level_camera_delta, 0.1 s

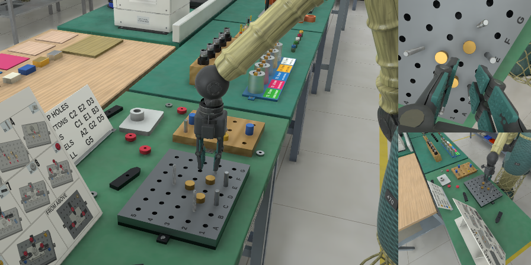R 49 682 1084, 1 100 0, 98 -1 -19, 29. Base. Camera 815, 1 48 88, 100 -3 0

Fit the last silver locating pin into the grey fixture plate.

R486496553501514500500 B500500500
